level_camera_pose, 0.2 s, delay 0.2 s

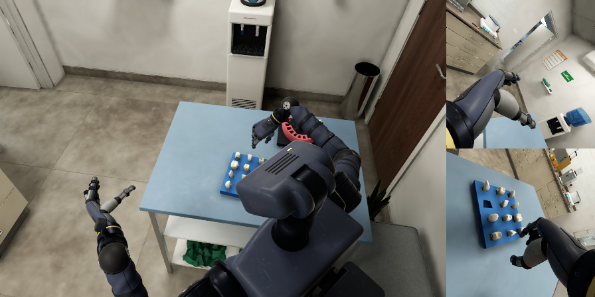R 172 1043 950, -9 98 17, -88 1 -48, 32, tips 15 14 125, 15 79 126, 6 43 74, -10 40 66, -22 39 59. L -313 769 536, 25 5 97, 97 -5 -25, 96, tips 15 12 123, 21 -106 124, 4 -106 125, -13 -107 122, -28 -104 102. Base. Camera 1997, 1 75 66, 100 -1 0
R543761487491598517412501452032t500500500i500500500m500500500r500500500l500500500 L422692384525505597597495475096t500500500i500500500m500500500r500500500l500500500 B500500500

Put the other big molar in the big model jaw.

R528762479485598515442504418032i500501500
